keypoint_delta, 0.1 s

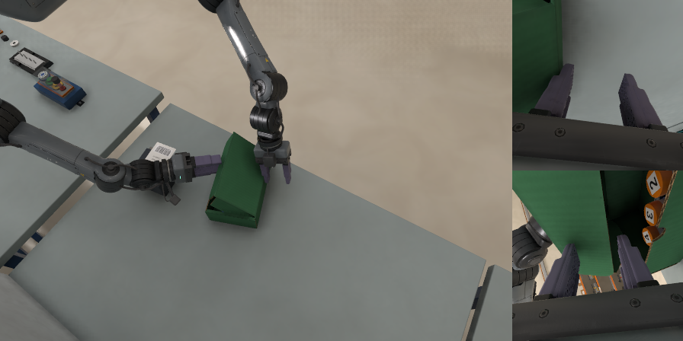R -176 797 464, 94 23 24, -25 97 5, 47. L 2 855 443, 12 92 -38, 96 -20 -19, 55. Base. Camera 932, -6 87 48, 100 7 0

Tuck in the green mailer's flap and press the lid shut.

R503485505499542491482527494 L498502501505499499497502500 B500500500
